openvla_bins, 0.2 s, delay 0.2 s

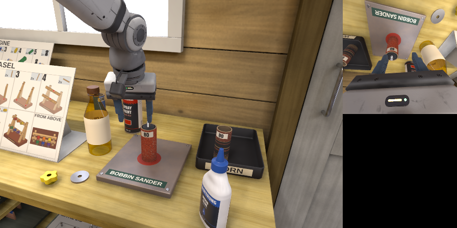R -93 7 582, -1 75 66, -100 -3 1, 63. Camera 418, 2 -91 -41

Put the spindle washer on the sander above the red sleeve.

91 130 122 120 84 103 145
